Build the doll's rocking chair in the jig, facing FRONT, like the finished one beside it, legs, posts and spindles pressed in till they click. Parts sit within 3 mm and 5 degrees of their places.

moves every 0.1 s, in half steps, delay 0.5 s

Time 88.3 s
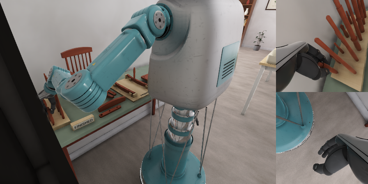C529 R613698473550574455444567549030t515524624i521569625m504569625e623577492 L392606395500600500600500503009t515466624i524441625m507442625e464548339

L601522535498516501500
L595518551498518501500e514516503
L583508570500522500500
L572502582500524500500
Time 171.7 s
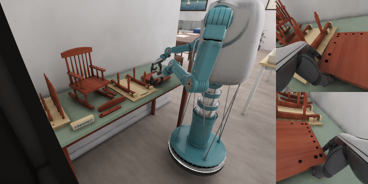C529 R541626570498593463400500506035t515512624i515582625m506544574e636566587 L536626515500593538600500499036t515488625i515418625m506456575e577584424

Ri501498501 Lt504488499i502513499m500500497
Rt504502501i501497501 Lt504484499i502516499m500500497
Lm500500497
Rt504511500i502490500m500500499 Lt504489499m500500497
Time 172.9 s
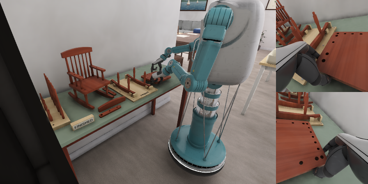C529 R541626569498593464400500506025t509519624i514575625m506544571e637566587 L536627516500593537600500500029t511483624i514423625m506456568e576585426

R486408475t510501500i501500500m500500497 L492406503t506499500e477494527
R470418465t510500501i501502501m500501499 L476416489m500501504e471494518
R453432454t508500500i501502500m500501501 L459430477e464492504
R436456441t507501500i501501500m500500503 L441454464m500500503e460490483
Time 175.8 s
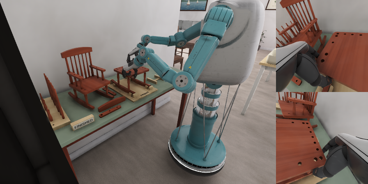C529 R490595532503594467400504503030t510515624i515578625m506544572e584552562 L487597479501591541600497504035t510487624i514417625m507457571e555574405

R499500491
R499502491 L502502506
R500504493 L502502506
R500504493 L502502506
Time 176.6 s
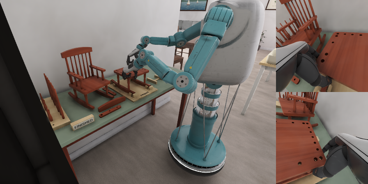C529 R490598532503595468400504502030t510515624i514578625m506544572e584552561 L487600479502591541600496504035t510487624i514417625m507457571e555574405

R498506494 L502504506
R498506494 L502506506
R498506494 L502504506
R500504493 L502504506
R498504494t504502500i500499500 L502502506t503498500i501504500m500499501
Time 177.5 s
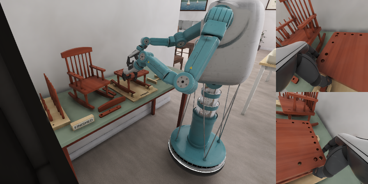C529 R490600532503595468400504502030t510515624i514578625m506544572e584553560 L487602479502591541600496504035t510487624i514417625m507457571e556575405

R500498526t502493500i500507500m500500501 L499500472t500503500i500497500
R499494527t503491500i500509500 L499496472t501507500i501494500
R500484519t504492500i501507500m500500501 L500484481t503506500i501496500m500500501
R500472507t503496500m500500501 L501472494t503504500m500500502
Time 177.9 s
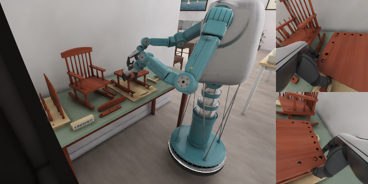C529 R490601533503594467400504502031t510515624i514578625m506544572e584553560 L487603479501591542600497504035t510487624i513417625m507457571e557574404

R500460500 L500460500t503502500i501500500
R500452496 L499452503
R500448493 L500446507m500499501
R499446491 L501446509
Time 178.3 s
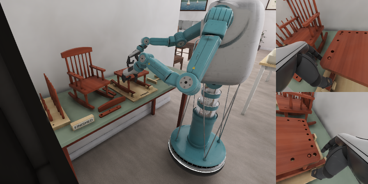C529 R490600538503595468400504503040t512509624i514585625m506544573e584552563 L486603474502591542600497504041t511491624i514413625m507457572e558573400

R500454493e493480512 L500454507t501500500
R500468496 L499468506
R499484498 L500484504
R501494497
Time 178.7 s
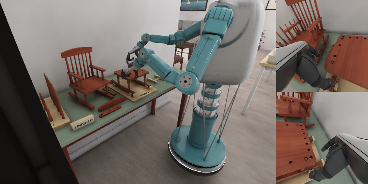C529 R490593538503595468400504503046t515505624i515588625m506543574e584551565 L487595473501591542600497504046t514495624i515411625m507457574e556572399

L500500500
hold
hold
Li500499500
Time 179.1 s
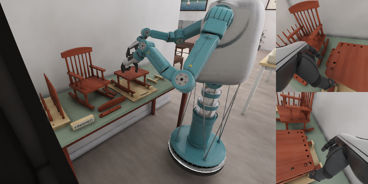C529 R490583537503595468400504503046t515505624i515588625m506543574e583547567 L487585475501591542600497504047t515495624i515411625m507456574e551570401

Lt500504501i502494501m499499512
Lt500510501i505490501m498491532
Lt500514499i506490500m499463547
Lt500512498i507489498m501441537
Lm502454517
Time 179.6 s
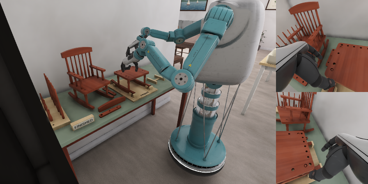C529 R490582537503595468400504503046t515505624i515588625m506543574e583547567 L487585475502591542600497504047t515495624i515411625m507456574e551570401

Lm502472502
Lm500488499
hold
Lm500497500
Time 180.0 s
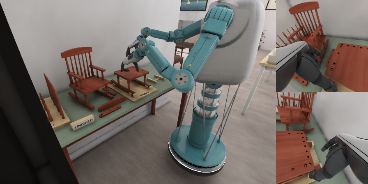C529 R490582537503595468400504503046t515505624i515588625m506543574e583547567 L487585475502591542600497504074t515507624i520400626m504436617e551570401

R516506506t500506500i500493500 L495504496498506501500t500490501i500505501m500507500
R544516517t500512500i500488500 L486510485494514502500t500485501i500511501m500512500
R572526527501500497500t500512500i500488500 L476520475488522500500t500485501i500514501m500512500
R591532534501502494500t500509500i500495500 L468528466487528501500t500488500i500512500m500512500
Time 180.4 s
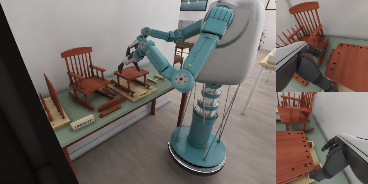C529 R490582537503595468400504503046t515505624i515588625m506543574e583547567 L487585475502591542600497504096t515512623i524394624m506395625e551570401

R599536536503504491500t500502500i500497500 L461536458485532503500t500487500i500511500m500512500
R602538536506504487500t500502500i500498500 L456540454484532505500t500487500i500511500m500512500
R600538533507506481500i500496500 L458538458484532505500t500488500i500511500m500512500
R601538530508510476500t501514497i501485497m500500498 L463536462484532505500t500490500i500511500m500512500
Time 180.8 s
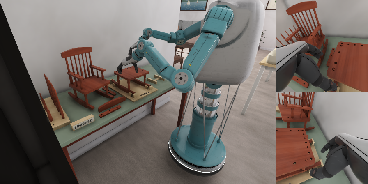C529 R496585539503595468400504503034t515512624i515580625m506543574e587550570 L485586473504592539600497497083t515501624i524403626m506403625e550569400

R593538526511512469500t500503500i500497500m500500501 L466532465485532507500t500495500i500508500
R581534519510512465500t500498501i500504501m500500501 L468532466487532509500i500502499m500502499
R572528515508512461500t500494501 L468530466487532509500t500501500i500503500m500502500
R572524515508512461500 L468530466486532511500t500499500i500502500
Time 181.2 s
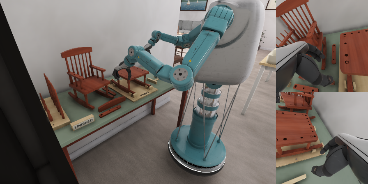C529 R517592546508595471401511506026t515518624i515575625m506543574e603558580 L477594464509596527597498474053t515486624i524418626m506417625e547563394

R579514518508510461500 L468530469489532512500t500495499i500503500m500503500
R589500523505508463500 L468534469489532512500t500498500
R595480529502506470500 L472534471488528510500t500497500i500502500
R596460533501504480500e551474546 L476528477491522508500t501493499i499504499m500504499
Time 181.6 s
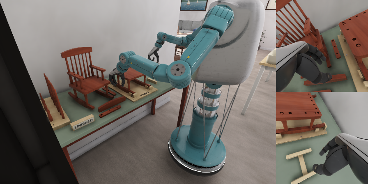C529 R536599551527593476406531516021t515521624i516572625m506543574e613560585 L470602456509598514588499453038t515479624i524426625m506426625e543558392

R599458531502502489500e566456557 L484518486494516506500t500499500i499500500m500501500
R605472522500500493500e583456554 L494510494t500495499i500502500m500503500
R610494512498500494500e594464539 Lt499503501i501499501m500499501
R610514505500500496500
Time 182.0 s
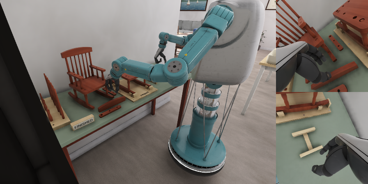C529 R555601555548584477419553524024t515519624i516574626m506543574e617559588 L462608449504600504575500434032t515476624i524429625m506429625e539556393

R609530499500500496500
R605542494498500494500
R603548490500502496500 Lt500501500
R601554487500502496500
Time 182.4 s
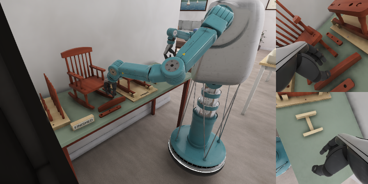C529 R576594561554581477423558526024t515519624i516574626m506543574e631552598 L460612446501600501568500427026t515472624i523431625m506432625e537556395

R598558486500500496500
R596560486500500496500
R593564485500500496500
R590570485
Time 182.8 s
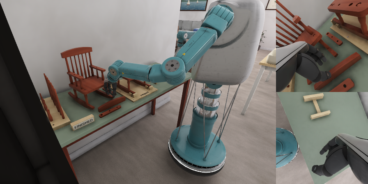C529 R599601560556579477425561526024t515519624i516574626m506543574e652546602 L460612446500600501568500427030t515475625i524430626m506430625e538556395

R583576484501502497500
R578582485501502497500
R571588485501500497500
R564592485501500497500
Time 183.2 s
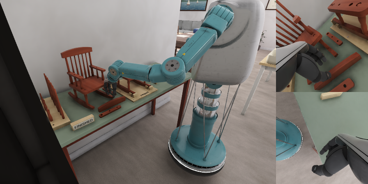C529 R620613557558578476427563527024t515519624i516574626m506543574e666538602 L460612446500600501568500427030t515476625i524430626m506430625e538556395

R555598486
R548602486501500497500
R540606488
R531608489
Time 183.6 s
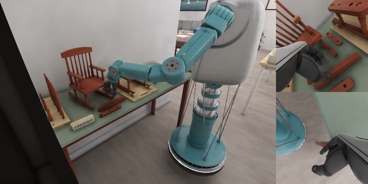C529 R637630554560576476429565527024t515519624i516574626m506543574e673537600 L460612446500600500568500427030t515476625i524430626m506430625e538556395

R524610489500502500500
R517612489
R511612491
R505612492
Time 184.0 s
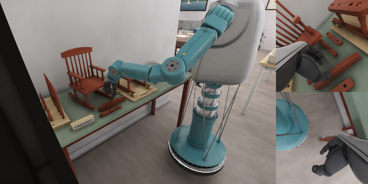C529 R649651550562575476430566527024t515519624i516574626m506543574e676547593 L460612446500600500568500427030t515476625i524430626m506430625e538556395

R501604494
R497590495
R496564498
R498530501
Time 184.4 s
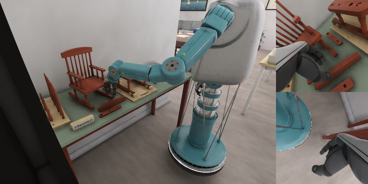C529 R654675548562574475431567527024t515519624i516574626m506543574e674561582 L460612446500600500568500427030t515476625i524430626m506430625e538556395

hold
hold
hold
hold
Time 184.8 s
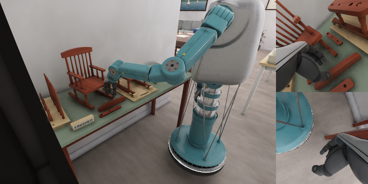C529 R653695546562574475431567527024t515519624i516574626m506543574e664574568 L460612446500600500568500427030t515476625i524430626m506430625e538556395

L500520500
L500540500
L500550500498500501500
L502550499
L502548499
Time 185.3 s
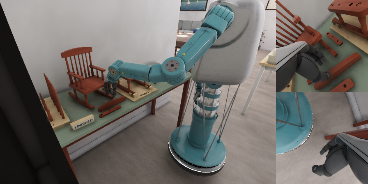C529 R653697546562575475431567528024t515519624i516574626m506543574e661577565 L460612446500600500568500427030t515476625i524430626m506430625e538556395

L500544500
L500528500
hold
hold
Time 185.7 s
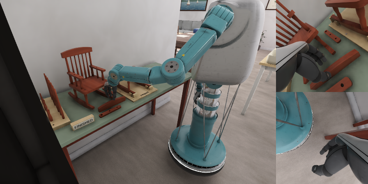C529 R653697546562575475431567528024t515519624i516574626m506543574e661577565 L460618446500600500568500427031t515476625i524430626m506430625e538558397

Lt500496500i500504500m500503500
Lt500494500i500506500m500505500
Lt500494500i500506500m500505500
Lt500495500i500506500m500505500
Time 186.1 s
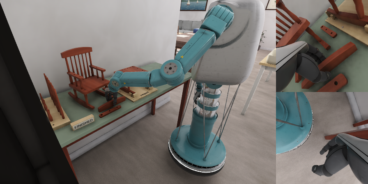C529 R653697546562575475431567528024t515519624i516574626m506543574e661577565 L460627446500600500568500427031t515476625i524430626m506430625e538560401

Lt500495500i500506500m500505500
Lt500495500i500507500m500505500
Lt500495500i499503500m500505500
Lt500497499i499503499m500501499
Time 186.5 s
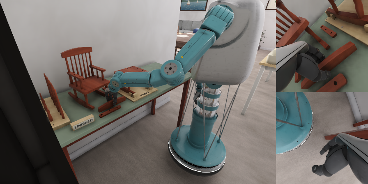C529 R653697547562575475431567528024t515519624i516574626m506543574e661577565 L460627446500600500568500427023t515472625i524435626m506434625e538560401

Lt501487495i498507497m500505497
Lt503477491i498513495m500510495
Lt504470487i497516494m499513494
Lt504472488
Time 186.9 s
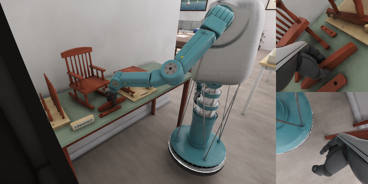C529 R653697547562575475431567528024t515519624i516574626m506543574e661577565 L460627446500600500568500427013t515468625i525440626m506439626e538560401

hold
hold
L501474502
L507448503
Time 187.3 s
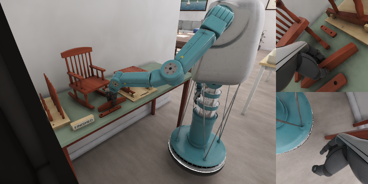C529 R653697546562575475431567528024t515519624i516574626m506543574e661577565 L460627446500600500568500427011t515466624i524441626m507440625e538560401

L527428509500502500500
L553422516
L576430525500502500500
L592448531500502500500
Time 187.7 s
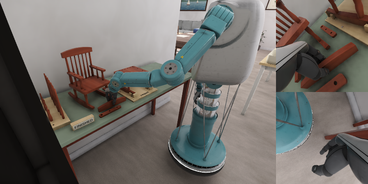C529 R653697546562575475431567528024t515519624i516574626m506543574e661577565 L460627446500600500568500427010t514466624i524441626m506440625e538560401

L601464535
L605472537502502499500
L605482541
L603488545499502498500
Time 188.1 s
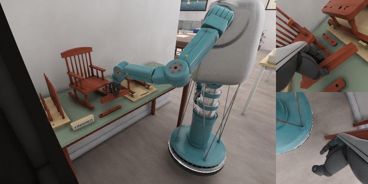C529 R653697546562575475431567528024t515519624i516574626m506543574e661577565 L467612448499600500568500427010t514465624i524441626m506440625e541557392

L600496552
L596504557502502499500
L592512562502502499500
L590518566
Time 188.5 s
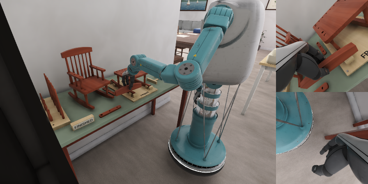C529 R653697546562575475431567528024t515519624i516574626m506543574e661577565 L489604456499600500567501426010t514465624i524441626m506440625e549555382

L584522572499502498500
L581520577
L577516581500504500500
L576512584
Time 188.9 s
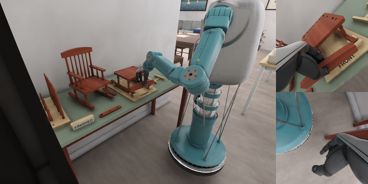C529 R653697546562575475431567528024t515519624i516574626m506543574e661577565 L510604466499600500566501425010t514465624i524441626m506440625e556560382

L571510587
L569506591500502500500
L567508592500504500500
L564510592
